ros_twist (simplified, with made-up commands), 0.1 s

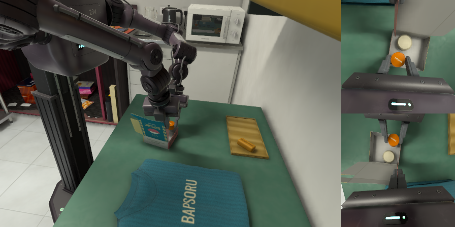R 473 -43 132, 3 33 -94, 96 24 11, 0. L 447 60 70, 5 -37 -93, -99 -13 0, 37. Base. Camera 724 -603 568, -33 78 -53, 91 41 4

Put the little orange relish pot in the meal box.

right_twist: {linear: {x: 0.000, y: 0.000, z: 0.000}, angular: {x: 0.00, y: 0.00, z: 0.00}}
right_gripper: {position: 0.000}
left_twist: {linear: {x: 0.000, y: 0.000, z: 0.000}, angular: {x: 0.00, y: 0.00, z: 0.00}}
left_gripper: {position: 0.035}
cmd_vel: {linear: {x: 0.000, y: 0.000}, angular: {z: 0.00}}
